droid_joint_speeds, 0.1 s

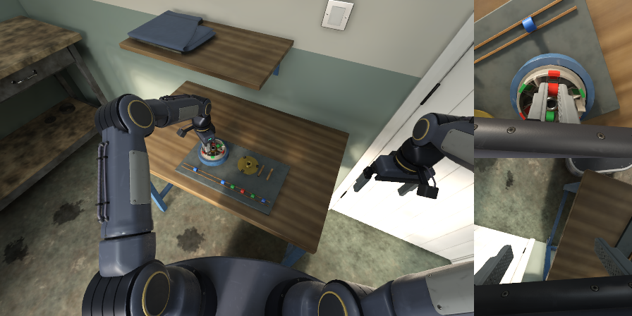R joints 3 7 -15 109 -20 59 -8, 367 -357 261, 0 0 -100, 0 100 0, 110. L joints 5 64 9 63 -33 59 -35, 617 193 77, 0 0 -100, 80 60 0, 13. Torso joints 539. Base. Camera 47 7 784, 60 6 -80, 10 -100 0

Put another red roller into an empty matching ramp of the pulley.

[0.00, 0.00, 0.00, 0.00, 0.00, 0.00, 0.00, 0.00, 0.01, 0.07, -0.02, -0.02, -0.01, -0.06, 0.01, 0.93, 0.000, 0.000, 0.000, 0.00]
